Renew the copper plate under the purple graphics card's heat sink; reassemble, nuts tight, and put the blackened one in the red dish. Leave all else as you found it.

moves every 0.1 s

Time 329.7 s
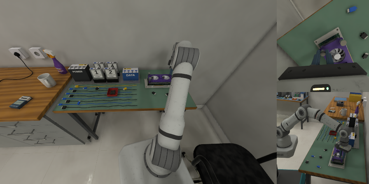C547 R572627431500600501452501412017e548548344

R500500500500558500500
R500500500500558500500
R500500500500558500500
R500500500500558500500
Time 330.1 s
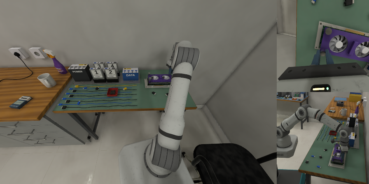C547 R572627431500600501403500476017e548548344

R500500500500558500500
R500500500500557500500
R500500500501557500500
R500500500501558500500
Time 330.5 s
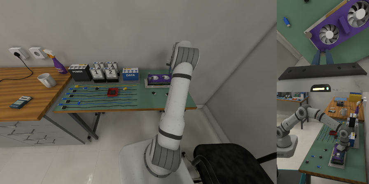C547 R572627431500600500416500554017e548548343

R500500500500558501500
R500500500500558501500
R500500500501558500500
R500500500501558500500
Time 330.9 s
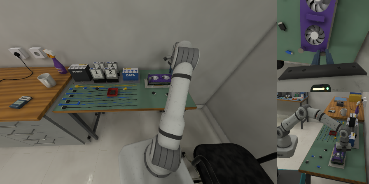C547 R572628431500600500483500599017e548549344

R500500500501558500500
R500500500500558500500
R500500500501558501500
R500500500501557500500
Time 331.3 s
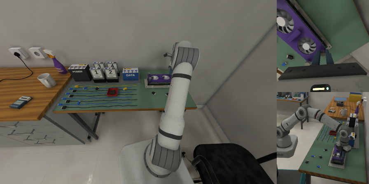C547 R572628431500600501561499579017e548548344

R500500500500557500500
R500500500500557500500
R500500500500552500500
R500500500500543500500
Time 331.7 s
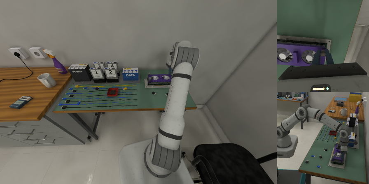C547 R572628431500600501599500513017e548548344

R500500500500526500500
hold
R500500500500502500500
hold
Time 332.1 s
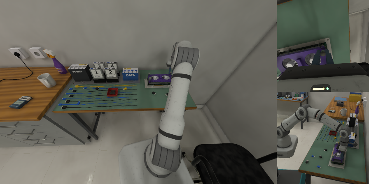C547 R572628431500600501599500490017e548549344

hold
R500500500500499500510
R500500500500495500509
R500500500500481500500
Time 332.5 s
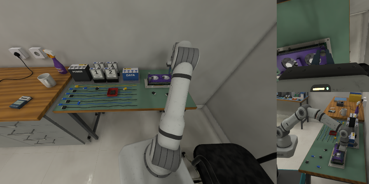C547 R572628431500600501600500495023e548549344

R500500500500466500500
R500500499500454500500
R500500499500447500500
R500499500500443500500
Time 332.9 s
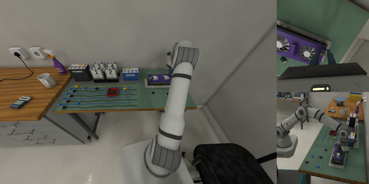C547 R572628431500600501581499558026e548548343

R500499500500442500500
R500500500500442500500
R500500500500442500500
R500500500500442500500
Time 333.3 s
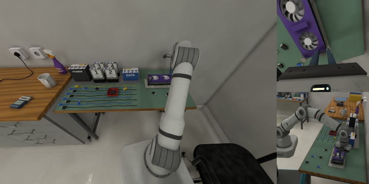C547 R572628431500600501512499599026e548548343

R500500500500442500500
R500500499500443500500
R500500500500443499500
R500499500500442499500
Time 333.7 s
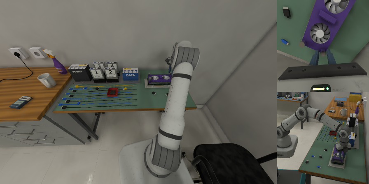C547 R572628431500600501436499577026e548548343

R500499500500442500500
R500500500500442500500
R500500500500442500500
R500500500500442499500
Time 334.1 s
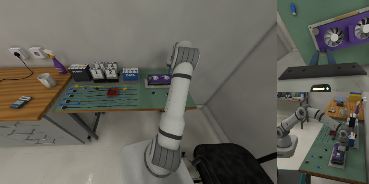C547 R572628431500600501400500505026e548548343

R500500500500443499500
R500500499500443500500
R500500500500442500500
R501499500500442499500
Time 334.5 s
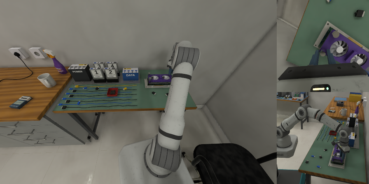C547 R572628431500600501428500430026e548548343

R500499500500442499500
R499500500500442500500
R500500500500443500500
R500500500500449500500
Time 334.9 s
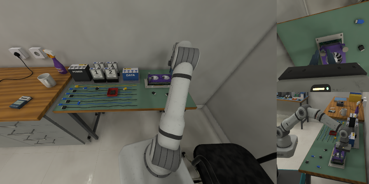C547 R572628431500600501501501400026e548548343

R500499499500457499500
R500500499500474500500
R500500500500490500500
hold
